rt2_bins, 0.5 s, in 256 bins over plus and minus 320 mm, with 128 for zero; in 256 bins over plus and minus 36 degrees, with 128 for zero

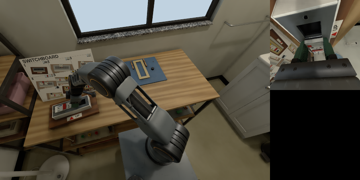R 434 426 90, -6 44 -89, -99 -12 1, 44. Base. Camera 7 146 713, 55 -15 -82, -26 -97 0

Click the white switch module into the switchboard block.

0 128 128 128 129 127 128 158 128 128 128
